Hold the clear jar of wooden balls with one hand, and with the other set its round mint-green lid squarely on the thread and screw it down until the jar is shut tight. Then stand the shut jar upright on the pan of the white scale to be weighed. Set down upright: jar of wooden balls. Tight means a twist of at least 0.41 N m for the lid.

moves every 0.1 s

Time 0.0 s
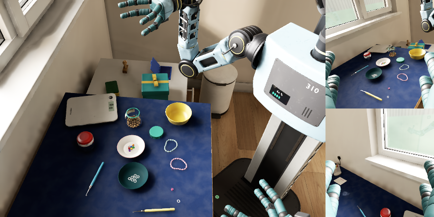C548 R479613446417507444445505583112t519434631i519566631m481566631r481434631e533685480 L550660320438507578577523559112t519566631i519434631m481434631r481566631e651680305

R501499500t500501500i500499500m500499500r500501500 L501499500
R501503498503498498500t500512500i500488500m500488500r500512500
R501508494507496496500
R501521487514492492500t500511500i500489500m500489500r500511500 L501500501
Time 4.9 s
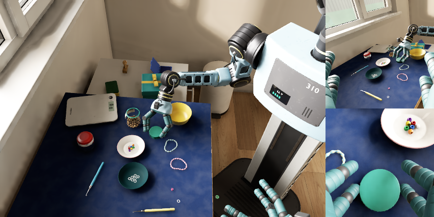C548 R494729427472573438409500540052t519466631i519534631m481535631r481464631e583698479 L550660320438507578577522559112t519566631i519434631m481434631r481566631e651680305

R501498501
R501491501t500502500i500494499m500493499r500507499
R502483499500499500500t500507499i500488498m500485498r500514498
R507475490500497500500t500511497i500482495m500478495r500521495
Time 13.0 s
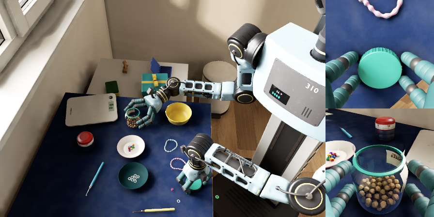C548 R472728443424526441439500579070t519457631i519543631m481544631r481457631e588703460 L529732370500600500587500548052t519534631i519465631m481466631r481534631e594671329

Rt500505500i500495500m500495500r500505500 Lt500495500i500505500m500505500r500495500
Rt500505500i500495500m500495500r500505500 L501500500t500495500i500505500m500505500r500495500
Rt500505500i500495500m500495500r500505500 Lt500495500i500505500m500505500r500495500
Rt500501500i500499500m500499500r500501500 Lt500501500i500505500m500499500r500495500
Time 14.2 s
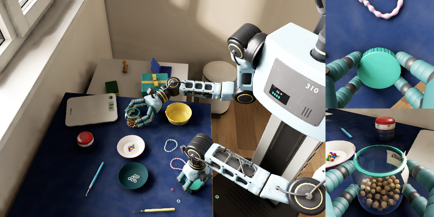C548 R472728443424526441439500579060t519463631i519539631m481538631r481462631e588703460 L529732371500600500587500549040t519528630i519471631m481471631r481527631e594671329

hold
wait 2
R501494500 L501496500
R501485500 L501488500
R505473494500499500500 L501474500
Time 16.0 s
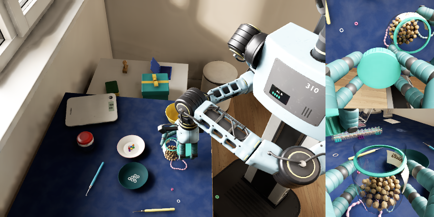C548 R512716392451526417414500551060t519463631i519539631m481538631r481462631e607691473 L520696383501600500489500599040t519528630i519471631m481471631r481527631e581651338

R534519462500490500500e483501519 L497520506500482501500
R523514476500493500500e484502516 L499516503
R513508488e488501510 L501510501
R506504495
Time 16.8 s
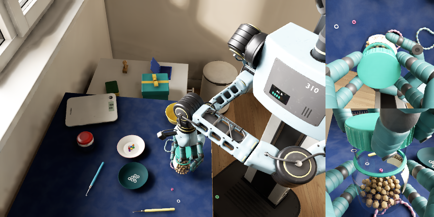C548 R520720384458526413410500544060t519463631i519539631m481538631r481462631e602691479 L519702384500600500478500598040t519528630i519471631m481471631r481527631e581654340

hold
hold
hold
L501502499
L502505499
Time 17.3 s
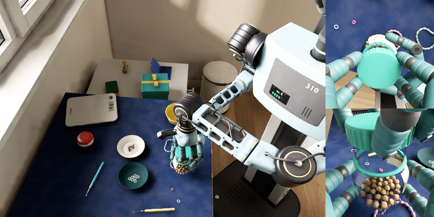C548 R520720384458526413410500544060t519463631i519539631m481538631r481462631e602691479 L519702384500600500478500598040t519528630i519471631m481471631r481527631e581653340

L502508499
L502508500
L501509500
L501510500i501521494m501520494r501481494
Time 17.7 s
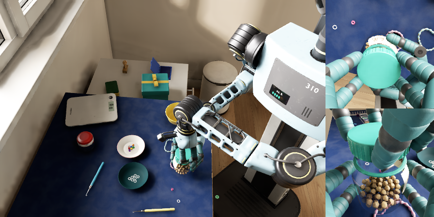C548 R520720384458526413410500544060t519463631i519539631m481538631r481462631e602691479 L519704383500600500478500598040t519528630i519471631m481471631r481527631e582655340

L502508500i501521494m501520494r501481494
Li501521494m501520494r501481494
Li501520494m501520494r501481494
L501501500i501520494m501520494r501481494
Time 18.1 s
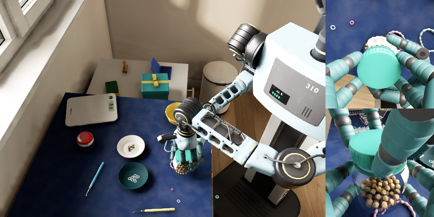C548 R520720384458526413410500544060t518463631i519539631m481538631r481462631e602691479 L519706383500600500478500598040t519528630i519471631m481471631r481527631e582656340

Li501520494m501520494r501481494
Li501520494m501520494r501481494
Li502520494m502520494r502481494
L501501500500506500500i502520494m502520494r502481494
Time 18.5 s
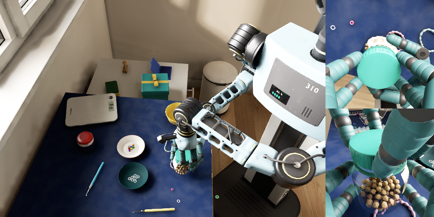C548 R520720384458526413410500544060t518463631i519539631m481538631r481462631e602691479 L519706383500600500478500598040t519528630i519471631m481471631r481527631e582656340

L502501500500519500500t499488498i502520495m502520495r502481495
L502501500500535500500i502520495m502520495r502481494
L502501499501551500500i502520495m502520495r502481494
L502501499501562500500i502520494m502520494r502481494e499493496
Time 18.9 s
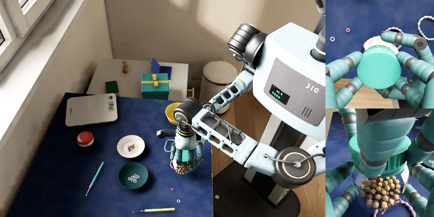C548 R520720384458526413410500544060t518463631i519539631m481538631r481462631e602691479 L519706383500600500511500599040t519528631i519471631m481471631r481527631e582655340

L502501499501568500500t499488497i502520494m502520494r502481494
L502501499501570500500i502520495m502520495r502481494
L501501499501571500500i502520495m502520495r502481494
L501501499501571500500i502520495m502520495r502481494
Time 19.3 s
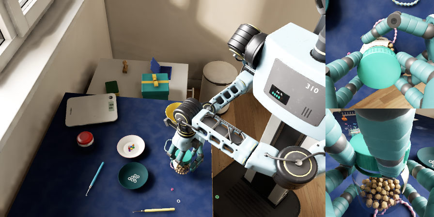C548 R520720384458526413410500544060t518463631i519539631m481538631r481462631e602691479 L519706383500600500578499563041t519528631i519471631m481471631r481527631e582653339

L501502499501571500500i502520494m502520494r502481494e499493499
L501502499500571500500i502520494m502520494r502481494
L501502499500571500500i502520494m502520494r502481494
L501501499500571500500i502520494m502520495r502481494
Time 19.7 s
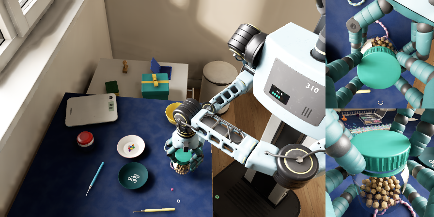C548 R520720384458526413410500544060t518463631i519539631m481538631r481462631e602691479 L519707383501600500599499487040t519528631i519471631m481471631r481527631e581651338

L501501499501571499500i502520495m502519495r502481494
L501501499501571499500i502520495m502519495r502481494
L501502499500571500500i502520495m502519495r502481494e498494501
L501502500500571500500i502520495m502519495r502481494
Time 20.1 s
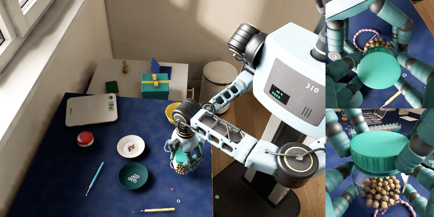C548 R520720384458526413410500544060t518463631i519539631m481538631r481462631e602691479 L519707383501600500559499419041t519528631i519471631m481471631r481527631e581650339

L501501500500571500500i502520494m502519495r502481494
L501501500500571500500i502520494m502519495r502481494
L501501500500571500500i502520495m502519495r502481494
L501502500500571500500i502520495m502519495r502481494
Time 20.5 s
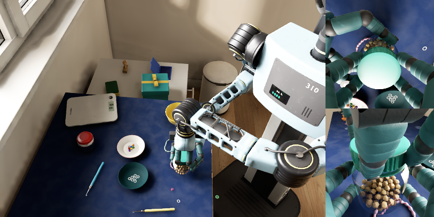C548 R520720384458526413410500544060t518463631i519539631m481538631r481462631e602691479 L519707383501600499482499402041t519528631i519471631m481471631r481527631e581648339

L501502500500571499500i502520495m502519495r502481494e499496502
L501502501500568499500i502520495m502520495r502481494
L501501501500563500500i502520494m502520495r502481494
L501501501501555500500i502520494m502520495r502481494
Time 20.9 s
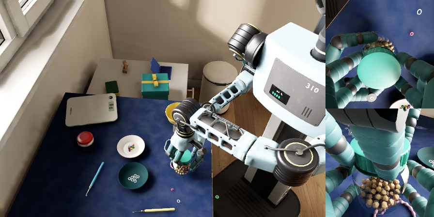C548 R520720384458526413410500544060t518463631i519539631m481538631r481462631e602691479 L519707383501600499418500443041t519528631i519471631m481471631r481527631e580647339

L502501500501546500500i502521494m502520495r502481494
L502501500500537500500i502521494m502520495r502481494
L502501500500528500500i502521494m502520495r502481494
L501501500500519500500i502521494m502519495r502480494
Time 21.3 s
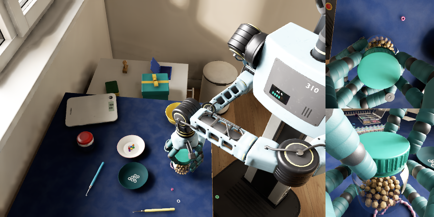C548 R520720384456526414411500545060t519463631i519539631m481538631r481462631e603691478 L519707383501600499401501484040t519527630i519471631m481472631r481527631e580647339

Li502521494m502519495r502480494
Li502521494m502519495r502480494
Li502521494m502519495r502480494
L502501500i502521494m502519495r502480494
Li502521494m502519495r502480494
Lt499492498i501516496m501514497r501485496
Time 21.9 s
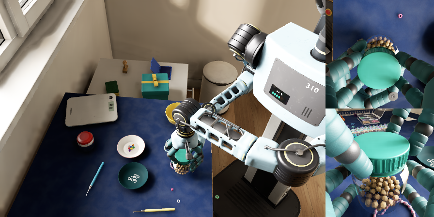C548 R520720384456526414411500546060t519463631i519539631m481538631r481462631e603691478 L519707383501600499400501491040t519527630i519471631m481472631r481527631e580647339

Lt500497499i500505499m500505499r500495499
Lt500501500i500499500m500499500r500501500
Lt500503500i500497500m500497500r500503500
Lt500505500i500496500m500495500r500505500
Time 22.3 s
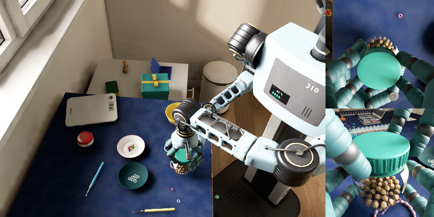C548 R520720384457526414411500545060t519463631i519538631m481538631r481462631e603691478 L519707383501600499400501492044t520529630i519468631m481470631r481529631e580647339

Lt499508500i500494500m500493500r500508500
hold
Li500498500m500497500r500504500
L501498500500501500500t500501500e500496500
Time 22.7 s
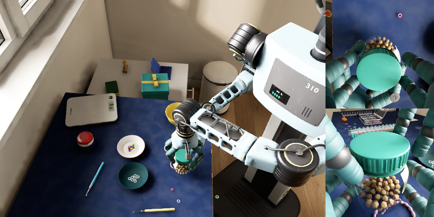C548 R520720384458526413410500544060t519463631i519538631m481538631r481462631e602691479 L519708383501600499400501493057t519536630i519463631m481464631r481536631e580647339

L501491500e500493499
L501481499500501501500e499488497
L502466496500500503500
R500499501 L504455489499500506500
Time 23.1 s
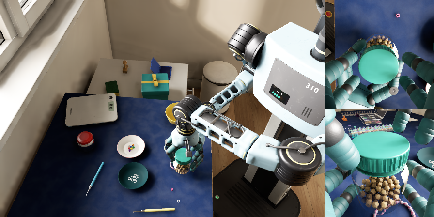C548 R520720384458526413410500544060t519463631i519538631m481538631r481462631e602691479 L519702383500600499400500494056t519536630i519464631m481464631r481536631e580644338

R494497506500502500500e496501505 L507456473498500516500
R485493512500505500500e493500509 L511465455497500527500
R470487523500510500500 L514475441497500535500
R457481533500514500500 L516483436497500538500
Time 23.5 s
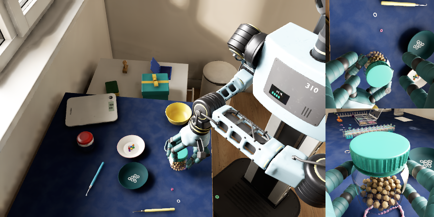C548 R515718388454526415412500548060t519463631i519538631m481538631r481462631e600691481 L520690371474596496404474494056t519536630i519464631m481464631r481536631e589638319

R447478542500517500500 L517488438497501537500
R441478547500518501500 L516490443497501535500
R437479550500520501500e491514481 L513493456497501528500
R436482550500520500500e486517476 L509495468498501520500
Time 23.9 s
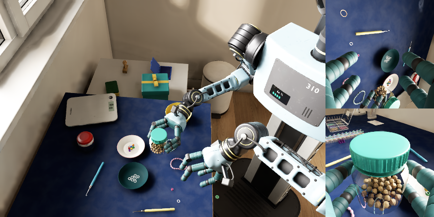C548 R496711402439526425423500563060t519463631i519538631m481538631r481462631e598694478 L524686351437578494422437496056t519536630i519464631m481464631r481536631e611640299

R435485551500521500500 L506497482498500512500
R434488551500521500500
R434491552500522500500
R434493552501522500500
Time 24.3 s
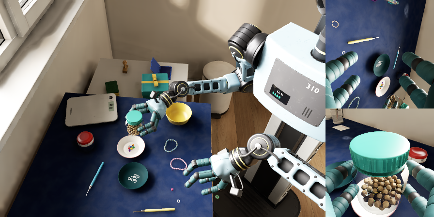C548 R473707419424526441439500579060t519463631i519538631m481538631r481462631e589700472 L525685346430571493429429497056t519536630i519464631m481464631r481536631e617641296

R434496552501522500500e461516470
R434499552500521500500e457514467
R435503551500521500500
R435506551500521500500
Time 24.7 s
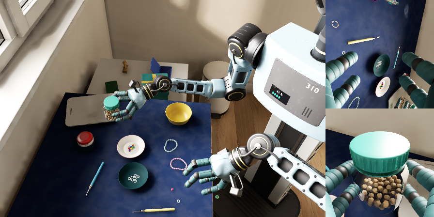C548 R451707437412526460458500591060t519463631i519538631m481538631r481462631e575704464 L525685346430571493429429497056t519536630i519464631m481464631r481536631e617641296

R435509551501522500500
R437511549501521501500
R444514542501518500500
R453517533501515500500e456492485
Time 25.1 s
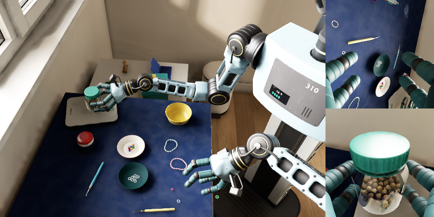C548 R429710453405526480479500598060t519463631i519538631m481538631r481462631e558703459 L525685346430571493429429497056t519536630i519464631m481464631r481536631e617641296

R466520521500510500500e467493489
R477521511e477494495
R488516504e487496498
Re493498499
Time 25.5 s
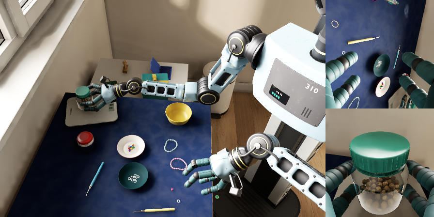C548 R419717459404525488488500599060t519463631i519538631m481538631r481462631e549701458 L525685346430571493429429497056t519536630i519464631m481464631r481536631e617642296

R500503500501501500500
hold
hold
hold
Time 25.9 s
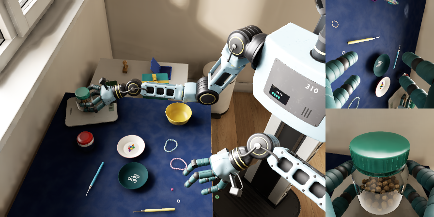C548 R419718459404526489488499599060t519463631i519538631m481538631r481462631e548701457 L525685346430571493429429497056t519536630i519464631m481464631r481536631e617642296

R501506500
R501512500
R502515500
R502512500
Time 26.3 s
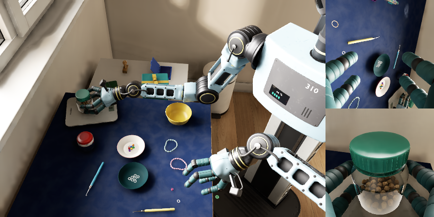C548 R419721459404526489488499599060t519463631i519538631m481538631r481462631e548701459 L525685346430571493429429497056t519536630i519464631m481464631r481536631e617642296

R502508500
hold
hold
hold
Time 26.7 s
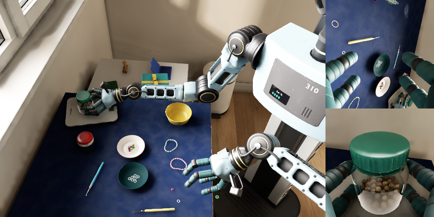C548 R419723459404525489488499599060t519463631i519538631m481538631r481462631e548701460 L525685346430571493429429497056t519536630i519464631m481464631r481536631e617642296

R501500500
hold
Rt500508499i500488499m500489499r500512499
Rt499500500i500501500m500501500r500501500
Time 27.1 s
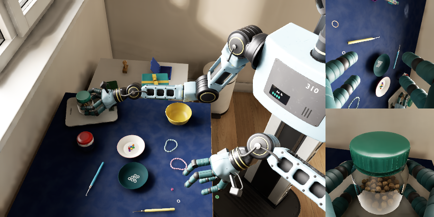C548 R419723459404525489488499599060t519462631i519539631m481538631r481462631e548701460 L525685346430571493429429497056t519536630i519464631m481464631r481536631e617642296

Rt500498500i500502500m500502500r500498500
Rt500496500i500504500m500504500r500496500
Rt500489500i500509500m500509500r500490500
Rt500487500i500512500m500512500r500487500
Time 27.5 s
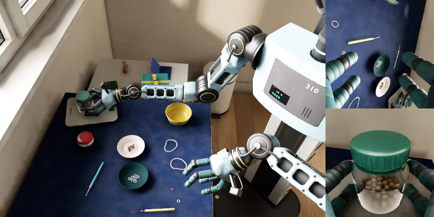C548 R419724459404526489488499599070t518458631i519543631m481543631r481458631e548701460 L525685346430571493429429497056t519536630i519464631m481464631r481536631e617642296

Rt500491500i500508500m500509500r500490500
Rr500495500
Rm500501500
hold
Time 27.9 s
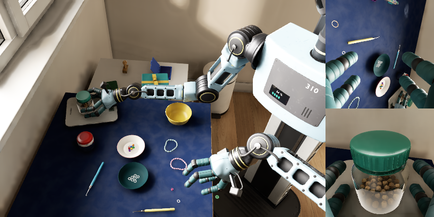C548 R419724459404526489488499599086t518449631i519551631m481551631r481449631e548701460 L525685346430571493429429497056t519536630i519464631m481464631r481536631e617642296

hold
hold
R504496500
R510491501
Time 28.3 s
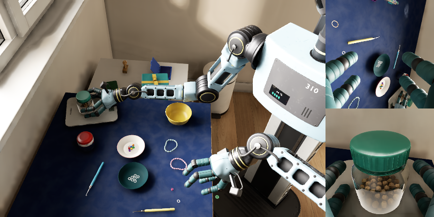C548 R419723459404526489488499599086t518449631i519551631m481551631r481449631e548701460 L525685346430571493429429497056t519536630i519464631m481464631r481536631e617642296

R517485501
R525480502500500499500
R533475503500500497500
R541473505500500495500
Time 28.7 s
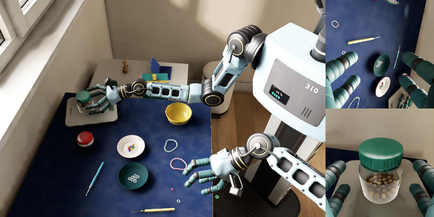C548 R426718460404527489488499599086t518449631i519551631m481551631r481449631e555703456 L525685346430571493429429497056t519536630i519464631m481464631r481536631e617642296

R548472506500500492500
R552472507501500489500
R549474507501501489500
R539479506501501491500
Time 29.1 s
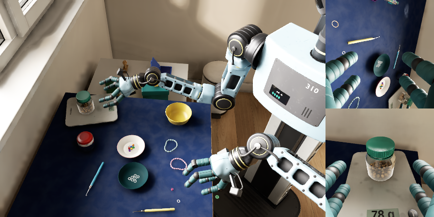C548 R442709462408537489488500599086t518449631i519551631m481551631r481449631e567705453 L525685346430571493429429497056t519536630i519464631m481464631r481536631e617642296

R526486503500500494500
R514493502
hold
hold
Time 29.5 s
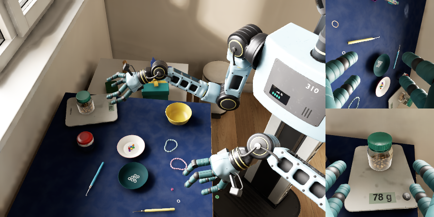C548 R449706462410542490489500599086t518449631i519551631m481551631r481449631e570706453 L525685346430571493429429497056t519536630i519464631m481464631r481536631e617642296

hold
hold
hold
hold
